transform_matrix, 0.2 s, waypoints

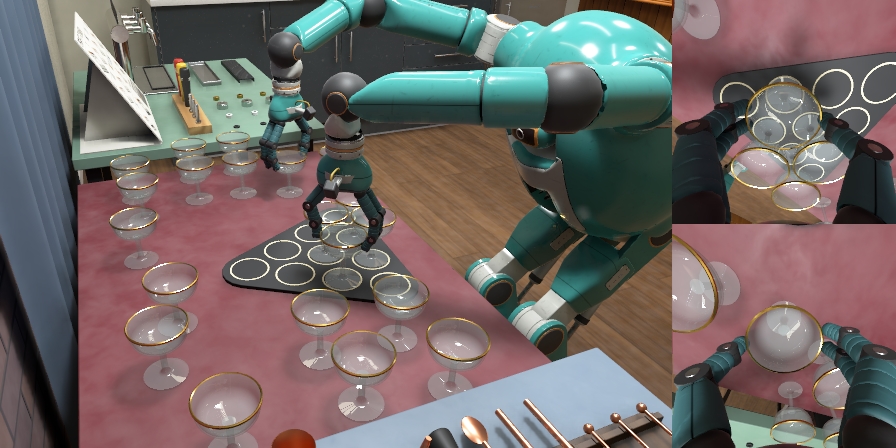R 631 -202 812, 0 0 -100, 87 50 0, 80, tips 0 -48 146, 12 49 147, -12 50 147. L 634 178 821, 0 0 -100, 78 -62 0, 73, tips 0 47 145, 12 -43 147, -12 -43 146. Base. Camera 908 927 1290, -29 -82 -49, -95 32 1
right matrix: -0.499 0.867 0.002 0.631 0.867 0.499 0.005 -0.202 0.003 0.004 -1.000 0.812; gripper: 0.080; thumb: 0.000 -0.048 0.146; index: 0.012 0.049 0.147; middle: -0.012 0.050 0.147
left matrix: 0.624 0.781 -0.003 0.634 0.781 -0.624 0.004 0.178 0.002 -0.005 -1.000 0.821; gripper: 0.073; thumb: 0.000 0.047 0.145; index: 0.012 -0.043 0.147; middle: -0.012 -0.043 0.146
base: 0.000 0.000 0.000

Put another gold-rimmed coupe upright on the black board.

right matrix: -0.499 0.866 0.002 0.631 0.866 0.499 0.005 -0.202 0.003 0.004 -1.000 0.811; gripper: 0.063; thumb: 0.000 -0.040 0.145; index: 0.012 0.038 0.147; middle: -0.012 0.039 0.147
left matrix: 0.624 0.781 -0.002 0.634 0.781 -0.624 0.004 0.178 0.002 -0.005 -1.000 0.821; gripper: 0.076; thumb: 0.000 0.049 0.145; index: 0.012 -0.045 0.147; middle: -0.012 -0.045 0.146
